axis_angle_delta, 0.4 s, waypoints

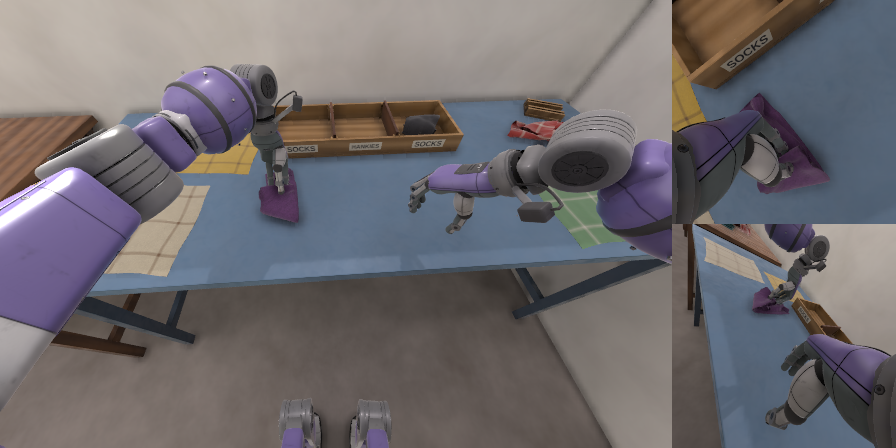R 451 -191 102, 0 0 -100, 70 72 0, 62, tips 15 8 125, 21 86 125, 4 86 126, -13 86 122. L 575 135 52, -75 -8 -66, -66 -6 75, 4, tips 16 -40 122, 21 -59 124, 4 -59 124, -12 -56 122. Base. Head 0 54. Camera 179 0 452, 59 0 -81, 0 -100 0

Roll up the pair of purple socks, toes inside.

right position: 0.0 0.0 0.0; rotation: 0.99 0.06 0.11 0.1; gripper: 6.3; thumb: 0.0 0.0 0.0; index: 0.0 0.0 0.0; middle: 0.0 0.0 0.0; ring: 0.0 0.0 0.0
left position: 0.5 0.1 -0.5; rotation: -0.03 0.93 0.37 3.6; gripper: 0.0; thumb: 0.1 -0.9 -0.4; index: 0.0 0.7 -0.2; middle: 0.0 0.2 -0.1; ring: 0.0 0.0 0.0
base: 0.0 0.0 0.0
head: -0.1 0.0
